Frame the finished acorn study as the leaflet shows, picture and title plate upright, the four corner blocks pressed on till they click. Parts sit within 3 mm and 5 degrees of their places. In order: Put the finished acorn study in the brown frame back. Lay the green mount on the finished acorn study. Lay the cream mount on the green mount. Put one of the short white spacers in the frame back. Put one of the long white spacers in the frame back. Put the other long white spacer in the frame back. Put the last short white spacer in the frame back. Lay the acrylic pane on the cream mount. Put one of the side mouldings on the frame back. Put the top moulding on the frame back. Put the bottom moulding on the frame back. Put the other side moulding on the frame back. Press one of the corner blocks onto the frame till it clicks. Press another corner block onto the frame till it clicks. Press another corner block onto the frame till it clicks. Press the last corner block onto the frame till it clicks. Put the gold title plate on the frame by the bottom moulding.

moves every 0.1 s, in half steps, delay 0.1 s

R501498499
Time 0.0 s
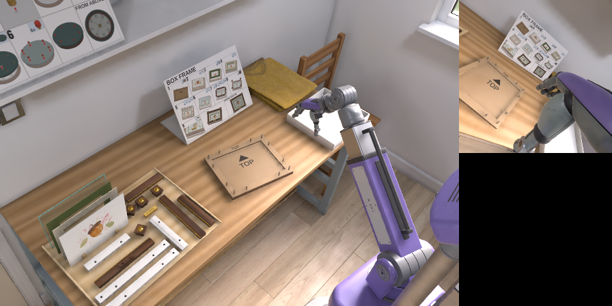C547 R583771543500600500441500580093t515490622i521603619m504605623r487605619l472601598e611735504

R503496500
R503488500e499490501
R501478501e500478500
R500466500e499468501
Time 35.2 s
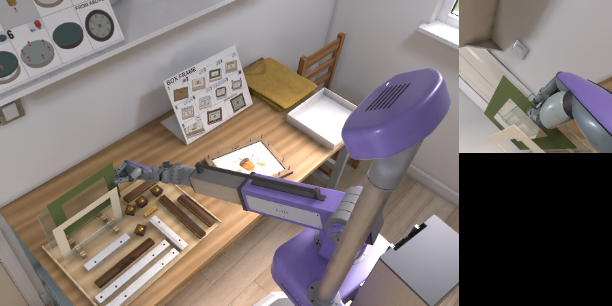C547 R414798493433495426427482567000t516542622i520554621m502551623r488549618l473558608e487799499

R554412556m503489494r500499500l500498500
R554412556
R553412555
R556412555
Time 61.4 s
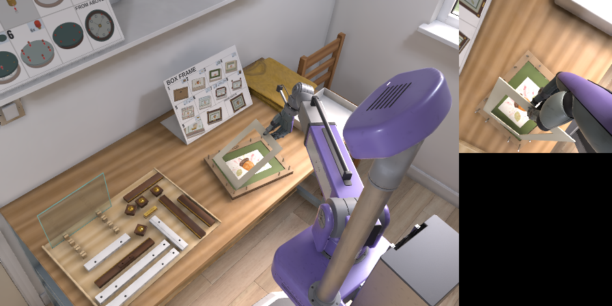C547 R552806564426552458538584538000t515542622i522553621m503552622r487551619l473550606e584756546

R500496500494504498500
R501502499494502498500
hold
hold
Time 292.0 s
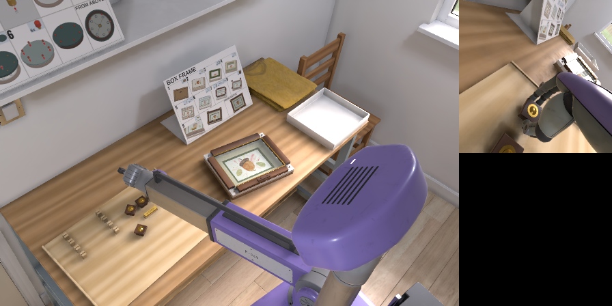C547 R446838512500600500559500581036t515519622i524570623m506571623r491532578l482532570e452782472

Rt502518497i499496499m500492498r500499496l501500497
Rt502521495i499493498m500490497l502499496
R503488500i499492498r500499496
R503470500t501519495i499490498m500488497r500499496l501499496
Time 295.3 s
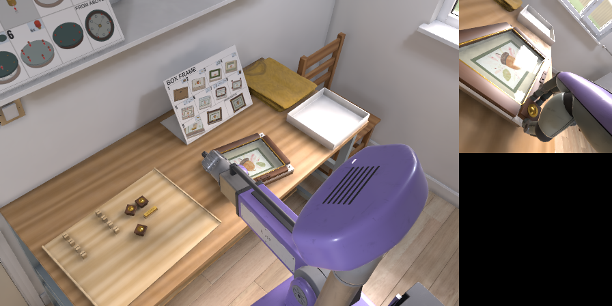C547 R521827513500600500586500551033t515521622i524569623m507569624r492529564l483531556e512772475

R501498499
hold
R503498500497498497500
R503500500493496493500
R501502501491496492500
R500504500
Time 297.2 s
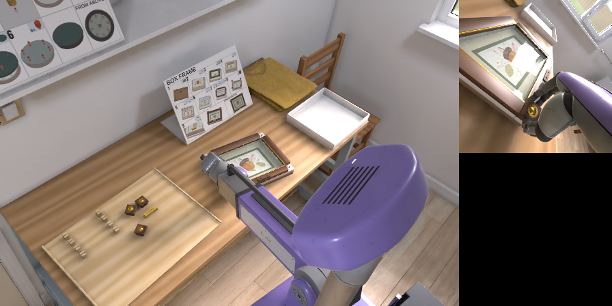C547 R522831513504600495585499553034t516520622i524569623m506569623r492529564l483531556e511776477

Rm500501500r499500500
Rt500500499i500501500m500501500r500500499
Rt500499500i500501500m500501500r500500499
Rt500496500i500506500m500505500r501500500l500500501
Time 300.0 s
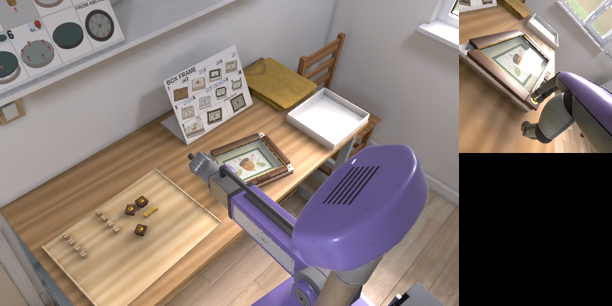C547 R507822508501600500581500558046t515517622i523578623m506578624r492531578l481532570e503768469

R380496463501468501500
R378500456501468501500
R379500449499468501500
R383500444499468501500
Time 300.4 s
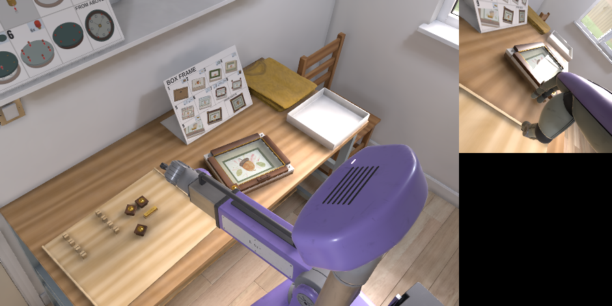C547 R483821500501600501567499575046t515517622i523578623m506578623r492531578l481532570e487767460

R386500439499468501500
R390500434500468503500
R394500430500470503500
R398500425499470501500
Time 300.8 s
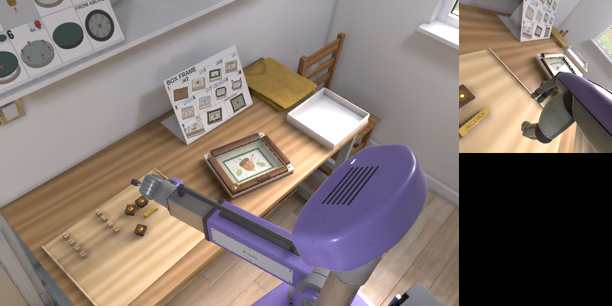C547 R460821487501600501548499587046t515517622i523578623m506578623r492531578l481532570e472767448

R401500422499470501500
R408502423499472501500
R428516436499478501500
R452530452499484501500
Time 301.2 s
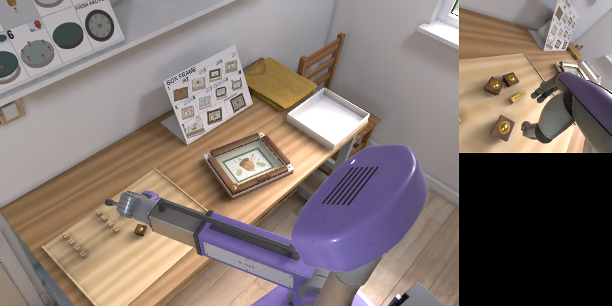C547 R440822471501600501530499595046t515517622i523578623m506578623r492531578l481532570e459767434

R477538474499490501500
R492536491
R501522501
hold
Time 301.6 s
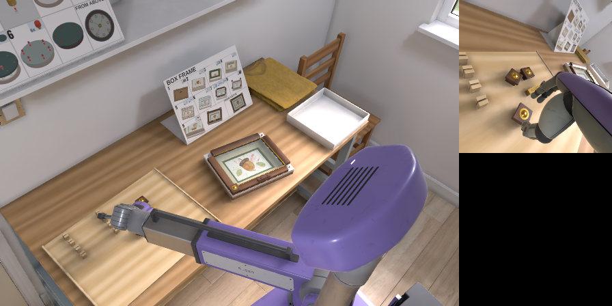C547 R435829466500600500525500597046t515517622i523578623m506578623r492531578l481532570e455773428

hold
R503498500
hold
R503506500
R503516500
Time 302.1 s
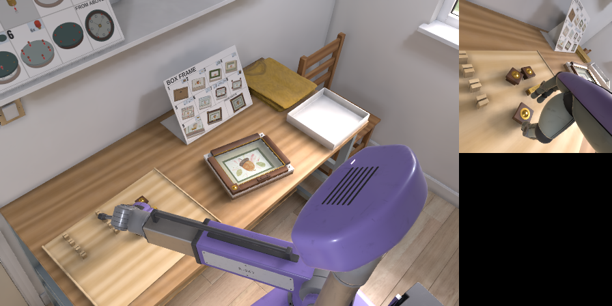C547 R435829466500600500525500597046t515517622i523578623m506578623r492531578l481532570e455774428

R503526500
R503530500
R503528500
R503522500
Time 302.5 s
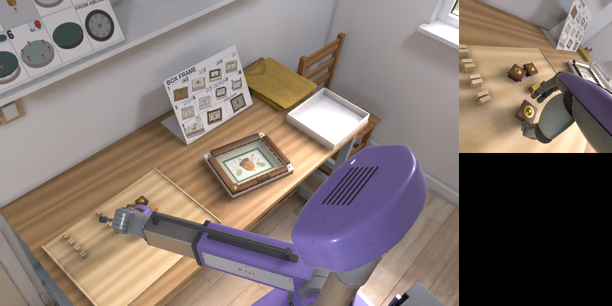C547 R435834466500600500525500597046t515517622i523578623m506578623r492531578l481532570e455778428

R503516500
hold
hold
hold
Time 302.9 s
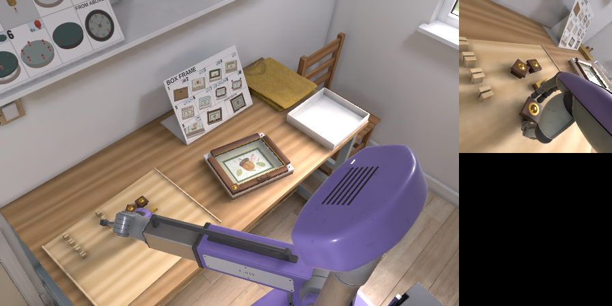C547 R435838466500600500525500597046t515517622i523578623m506578623r492531578l481532570e455782429

Rt500503500i500498500m500497500
Rt500504500i500497500m500496500
Rt500504500i500495500m500496500
Rt500504500i500493500m500496500
Rt500504500i500492500m500496500
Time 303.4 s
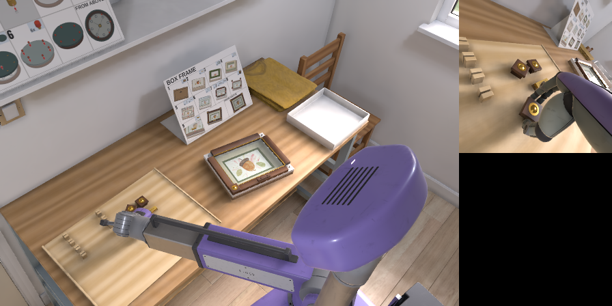C547 R435838466500600500525500597039t515521622i523574623m506575623r492531578l481532570e455781429

Rt500504500i500492500m500496500
Rt500500499i500498499m500496500
Rt501505499i500495499m500499500
Rt501512497i499492499m500497499r500499497l501499498
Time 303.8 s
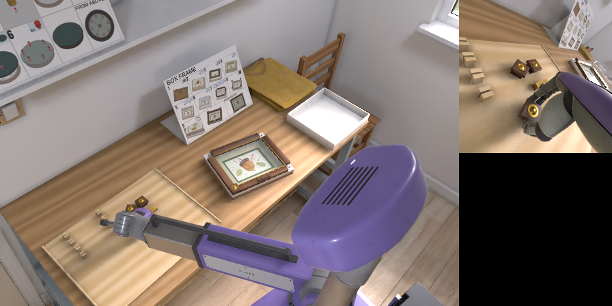C547 R435838466500600500525500597036t515520622i524570623m506571623r492531578l481532570e455781429

Rt502519495i499489498m500494498r500499496l502499496
R503488500t502519495r500499496
R503468500t502519495i499488498m500492498r500499496l502500496
R503442505r500499496l501499496
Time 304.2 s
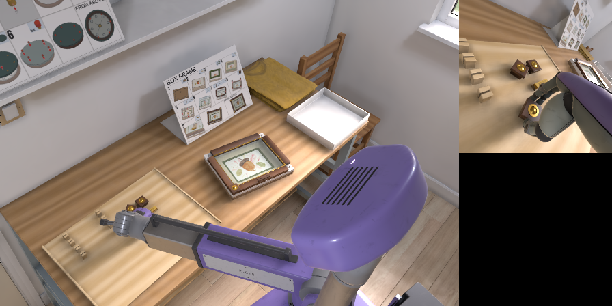C547 R435837466500600500525500597033t515522622i524570623m507571623r492530575l483531566e455781428

R504418514499498501500r500499496
R507422541499494501500r500499496l501499496
R511448574500490500500r500499496l501500496
R516476603500488500500
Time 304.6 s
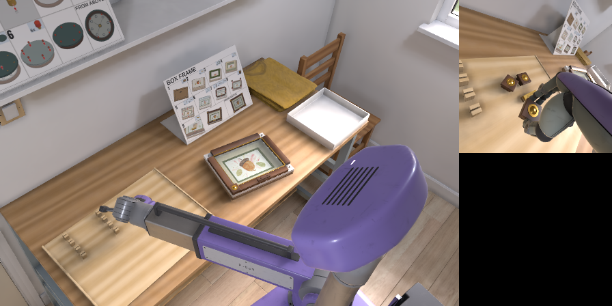C547 R436823472500600499522501598033t514522622i524569624m507571623r492529571l483530562e456769432

R522492611501486501500t503519495r500499496l500500497
R529498612501486501500
R532498611501486501500r500500496
R536498610501486501500
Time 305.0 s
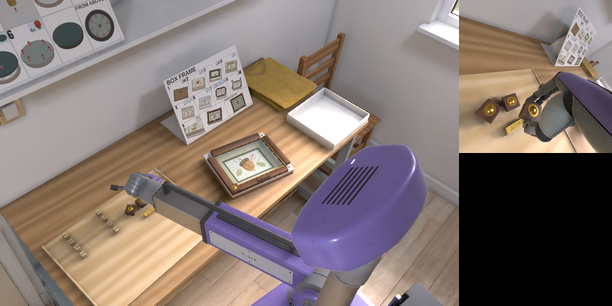C547 R440821494500600499513501599033t515522622i524569624m507570623r492528567l483530558e461767450

R542498607503486500500
R546498605503486500500
R551498605501486501500t503519495r500500497l501501500
R555498603501486501500
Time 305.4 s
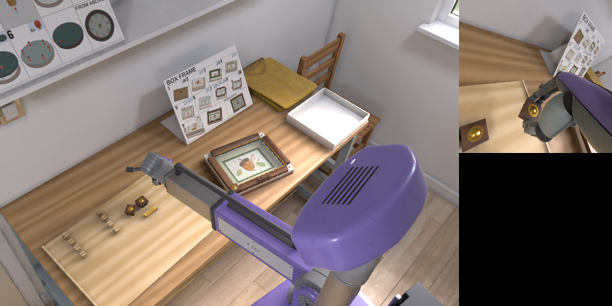C547 R448821516500600499503501600033t515522622i524569624m507570623r492528566l483530557e468767469

R559498599501484501500
R564498597501484501500
R569498594501486501500
R572498591503488500500
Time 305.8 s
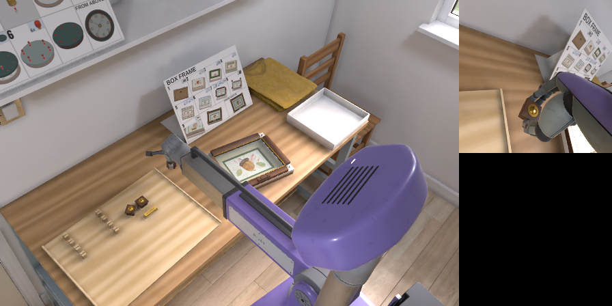C547 R460821536500600499492501600033t515522622i524569624m507570623r492528564l484531556e480767488

R577498588503486500500
R580498582501486501500
R582498579500486500500
R587498577500486500500
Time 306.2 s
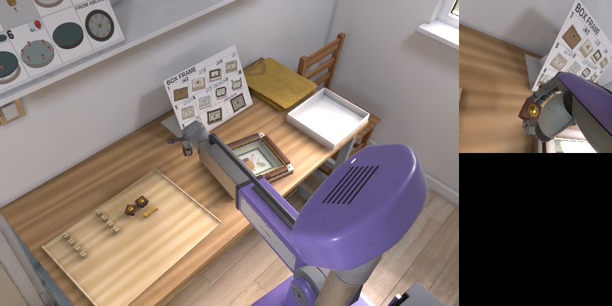C547 R475821554500600500482500598033t515522622i524569624m507570623r492528564l484531556e494768504

R589498571500486500500
R593496567501488501500
R594496563501488501500
R600498559501488501500
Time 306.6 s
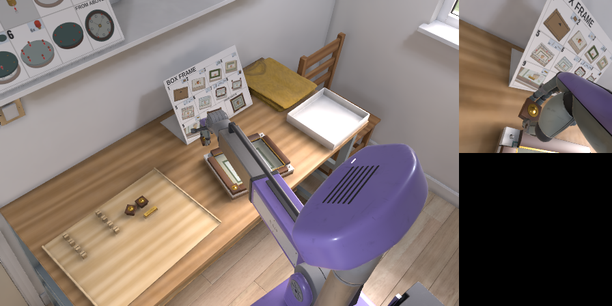C547 R493821569500600500473500596033t515522622i524569624m507570623r492528564l484531556e511768519

R601498555501486499500
R604498552501486499500
R606498546500488500500
R607498542501488501500
